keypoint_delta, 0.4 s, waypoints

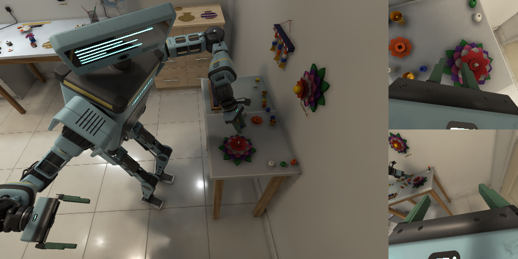R -370 621 164, 94 34 0, -4 9 -100, 110. L 189 787 629, 45 84 -29, -54 -1 -84, 37. Base. Camera 881, -4 78 62, 100 5 0

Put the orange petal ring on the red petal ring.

R500500500 L606542627491497489502496482 B500500500
